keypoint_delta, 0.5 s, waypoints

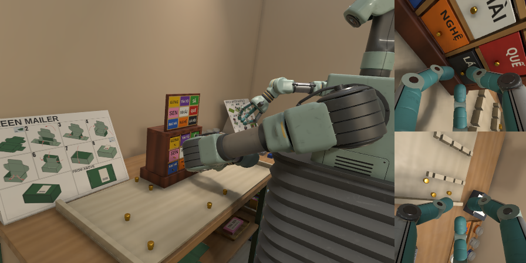R 253 219 1208, -63 77 7, -52 -49 70, 24, tips 0 -20 146, 17 10 147, -17 10 146. L 35 379 976, -74 41 54, -33 -91 24, 21, tips 0 18 147, 16 -9 146, -16 -10 146. Base. Camera 456, 2 24 97, 100 -9 0

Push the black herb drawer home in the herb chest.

R500500500503502496498497502t500500500i500500500m500500501 L494499503499495502502504500t500501500i500500500m501501500 B500500500
